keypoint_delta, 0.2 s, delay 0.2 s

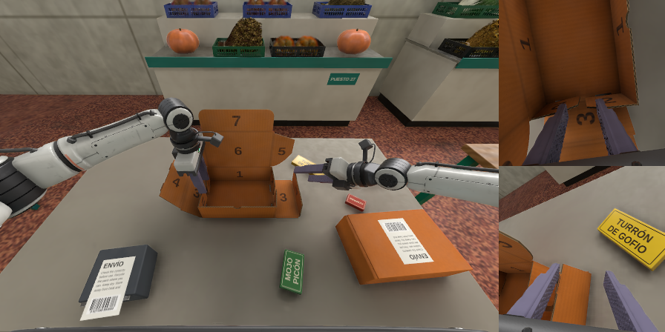R 200 486 404, -54 65 54, 78 63 2, 68. L -152 470 351, 5 100 1, -1 1 -100, 43. Base. Head 0 48. Camera 556, 0 74 68, 100 0 0

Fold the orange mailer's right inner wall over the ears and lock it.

R503518502509517496506505493 L498521503498498488499502497 B500500500
